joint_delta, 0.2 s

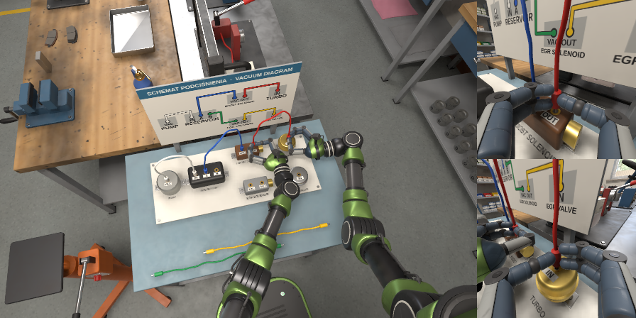R joints 26 29 57 78 -105 -3, 705 -269 86, 76 62 -19, 64 -76 6, 4, tips 0 -10 128, 12 11 131, -12 11 130. L joints -44 35 42 78 34 17, 720 -128 83, 87 49 -6, 48 -87 -6, 4, tips 0 10 126, 12 -12 131, -12 -12 131. Torso joints 623. Base. Camera 255 85 1075, 39 -13 -91, -31 -95 0

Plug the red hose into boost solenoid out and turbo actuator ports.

R499503484496503489496t500517490i500479482m500479483 L500507479483502522496t500487492i500514492m500514492 B500500500
